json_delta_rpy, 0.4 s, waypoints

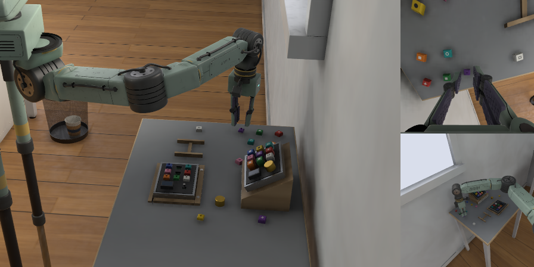R 790 48 853, 0 1 -100, -92 39 1, 26. Base. Camera 603 -1417 1694, 4 85 -52, 100 -3 2

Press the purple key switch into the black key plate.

{"arm": {"position": {"x": 0.9, "y": 0.9, "z": -11.7}, "rotation": {"roll": 0.1, "pitch": -0.1, "yaw": 0.3}}, "base": {"forward": -0.1, "left": 0.0, "turn_left": 0.0}}
